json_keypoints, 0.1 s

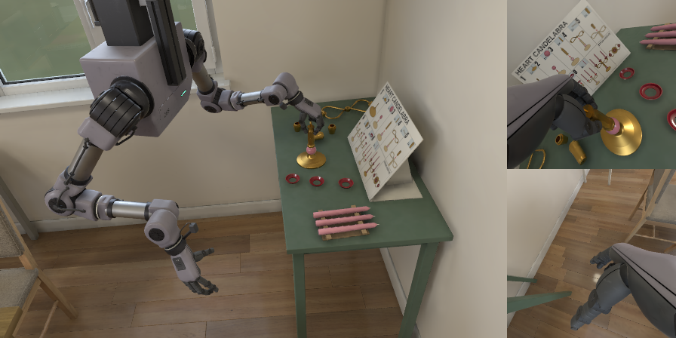R 241 -297 70, 36 55 -75, 26 -83 -49, 96, tips 15 -12 123, 26 105 124, 5 106 125, -16 106 122, -40 102 103. L 433 374 150, -1 1 -100, -100 -2 1, 20, tips 16 -28 124, 22 -64 125, 5 -63 125, -11 -40 60, -27 -38 55. Base. Camera 661 -943 1033, -28 73 -62, 96 27 -10
{"right": {"points": [198.6, -363.0, 160.5, 226.4, -248.5, 98.3, 256.6, -345.2, 41.9], "thumb": [15.0, -12.1, 123.1], "index": [25.9, 105.5, 124.4], "middle": [5.0, 106.4, 125.3], "ring": [-16.1, 106.2, 121.7], "little": [-39.7, 102.0, 103.2]}, "left": {"points": [434.5, 372.9, 270.2, 413.1, 373.7, 150.4, 453.5, 374.5, 150.0], "thumb": [15.6, -28.4, 124.3], "index": [22.0, -64.4, 125.2], "middle": [5.0, -63.4, 124.7], "ring": [-11.4, -40.2, 59.9], "little": [-27.1, -37.6, 54.7]}, "base": [0.0, 0.0, 0.000]}

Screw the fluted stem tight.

{"right": {"points": [199.0, -362.7, 160.7, 227.0, -248.4, 98.2, 257.1, -345.3, 42.0], "thumb": [15.0, -12.0, 123.1], "index": [25.9, 105.4, 124.4], "ring": [-16.1, 106.2, 121.8]}, "left": {"points": [434.6, 374.7, 270.0, 422.4, 379.7, 150.1, 445.3, 369.6, 149.9], "thumb": [15.9, -39.7, 121.2], "index": [22.0, -59.8, 123.8], "middle": [5.0, -59.9, 123.2], "ring": [-11.4, -41.3, 57.8], "little": [-27.1, -38.0, 53.4]}, "base": [0.1, -0.1, 0.000]}
